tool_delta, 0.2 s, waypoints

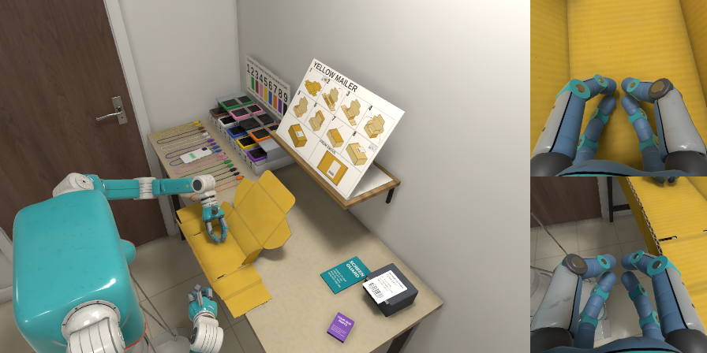R -203 1005 596, -24 47 85, 78 62 -12, 13, tips 0 -13 123, 13 0 123, 0 13 123, -13 0 123. L -170 1029 844, 29 70 -65, -45 -50 -74, 14, tips 0 13 124, 12 0 123, 0 -14 124, -13 0 124. Base. Camera 1900, 0 65 76, 100 0 0

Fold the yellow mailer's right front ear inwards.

R520521515500501500501t500500501i501500500m500501500r499500500 L494494508501500498512t500501500i500500500m500488504r483500504 B500500500
